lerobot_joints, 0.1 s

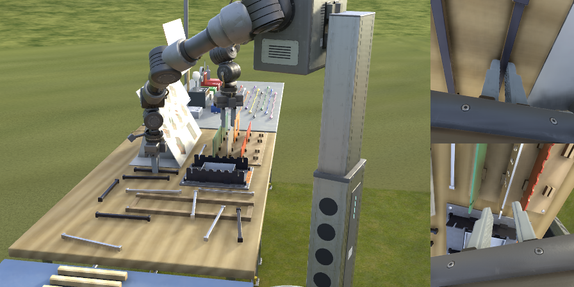R joints 74 24 -110 111 -70 -23 36, 397 -164 148, 0 0 -100, -65 -76 0, 29. L joints 64 3 -118 46 -46 1 -20, 558 111 11, 4 -9 -99, 35 -93 10, 9. Torso joints 921. Base. Camera -553 1608 708, 47 -83 -31, -87 -50 1
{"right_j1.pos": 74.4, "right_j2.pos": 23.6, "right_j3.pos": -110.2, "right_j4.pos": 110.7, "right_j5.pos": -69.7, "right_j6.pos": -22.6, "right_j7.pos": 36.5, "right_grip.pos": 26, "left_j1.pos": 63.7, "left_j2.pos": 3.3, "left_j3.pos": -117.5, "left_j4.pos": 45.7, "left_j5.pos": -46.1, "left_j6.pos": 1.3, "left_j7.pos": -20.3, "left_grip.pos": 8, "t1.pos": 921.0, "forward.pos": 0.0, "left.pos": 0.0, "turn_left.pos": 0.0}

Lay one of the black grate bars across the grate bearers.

{"right_j1.pos": 74.2, "right_j2.pos": 26.7, "right_j3.pos": -109.1, "right_j4.pos": 110.3, "right_j5.pos": -69.9, "right_j6.pos": -21.8, "right_j7.pos": 43.0, "right_grip.pos": 26, "left_j1.pos": 63.6, "left_j2.pos": 3.2, "left_j3.pos": -117.6, "left_j4.pos": 45.4, "left_j5.pos": -46.0, "left_j6.pos": 1.4, "left_j7.pos": -20.4, "left_grip.pos": 0, "t1.pos": 920.9, "forward.pos": 0.0, "left.pos": 0.0, "turn_left.pos": 0.0}
